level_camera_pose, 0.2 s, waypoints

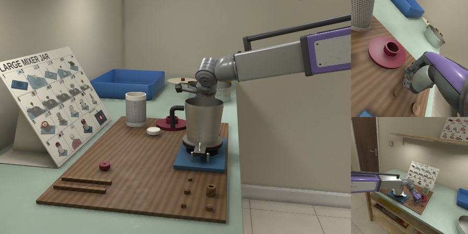R 83 379 1133, 0 100 0, -2 0 100, 14, tips 16 33 122, 24 62 123, 6 61 123, -8 30 74, -18 31 67. Base. Camera 406, 1 30 95, 100 -2 0
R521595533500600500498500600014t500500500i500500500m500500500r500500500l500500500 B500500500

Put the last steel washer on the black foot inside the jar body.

R521595533500600500498500600000t500503499i500499500m500497499r500500498l501500500
